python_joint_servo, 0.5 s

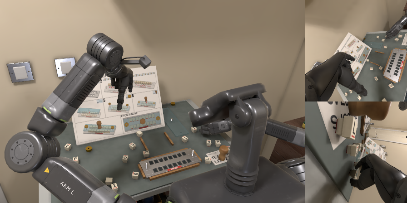R joints 49 77 -44 118 95 -29 -85, 526 -269 29, 82 3 -57, -3 100 0, 20, tips 15 22 124, 15 72 125, 7 43 73, -10 40 65, -21 39 59. L joints 119 40 -57 98 95 -100 28, 458 143 320, 0 0 -100, -83 56 0, 72, tips 15 12 123, 15 -105 124, 6 -43 74, -10 -40 66, -22 -39 60. Torso joints 187. Base. Camera -206 332 723, 78 -34 -52, -38 -92 4
right.servo_j([0.848, 1.348, -0.773, 2.052, 1.655, -0.507, -1.481])
right.gripper.move(0.020)
right.move_thumb(0.015, 0.022, 0.124)
right.move_index(0.015, 0.072, 0.125)
right.move_middle(0.007, 0.043, 0.073)
right.move_ring(-0.010, 0.040, 0.065)
right.move_little(-0.021, 0.039, 0.059)
left.servo_j([2.079, 0.702, -0.990, 1.705, 1.666, -1.742, 0.497])
left.gripper.move(0.072)
left.move_thumb(0.015, 0.012, 0.123)
left.move_index(0.015, -0.105, 0.124)
left.move_middle(0.006, -0.043, 0.074)
left.move_ring(-0.010, -0.040, 0.066)
left.move_little(-0.022, -0.039, 0.060)
torso.move(0.187)
base.move(0.000, 0.000, 0.000)

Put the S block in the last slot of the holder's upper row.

right.servo_j([0.902, 1.357, -0.735, 2.066, 1.671, -0.578, -1.436])
right.move_middle(0.007, 0.043, 0.074)
right.move_little(-0.021, 0.039, 0.060)
left.gripper.move(0.071)
left.move_index(0.016, -0.106, 0.124)
left.move_little(-0.021, -0.039, 0.060)
